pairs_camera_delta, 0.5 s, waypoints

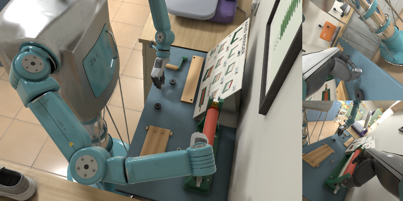R 138 176 992, 0 58 81, 26 -79 56, 38, tips 15 12 124, 15 86 126, 6 44 74. L 47 -75 1449, 23 67 70, 44 -72 54, 7, tips 15 -31 124, 15 -62 126, 6 -43 75. Base. Camera 1145, 0 -60 -80

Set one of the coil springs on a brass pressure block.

R: grip=-18 thumb thumb_x=+0 thumb_y=+10 thumb_z=+0 index index_x=+0 index_y=-15 index_z=+0 middle middle_x=+0 middle_y=+0 middle_z=+0 | L: grip=-7 thumb thumb_x=+1 thumb_y=-10 thumb_z=-3 index index_x=+1 index_y=+10 index_z=-4 middle middle_x=+0 middle_y=+0 middle_z=-3
